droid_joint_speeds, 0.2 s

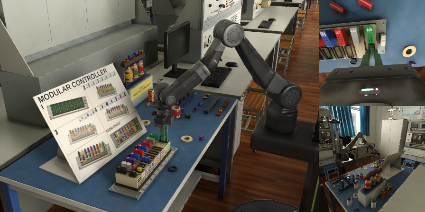R joints -43 52 74 0 53 41, 523 340 91, 0 0 -100, 3 -100 0, 13. Torso joints 488. Base. Camera -96 1613 886, 41 -81 -41, -89 -45 -1

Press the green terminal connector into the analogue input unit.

[0.00, 0.06, 0.01, 0.00, -0.07, 0.00, 1.00, 0.000, 0.000, 0.000, 0.00]
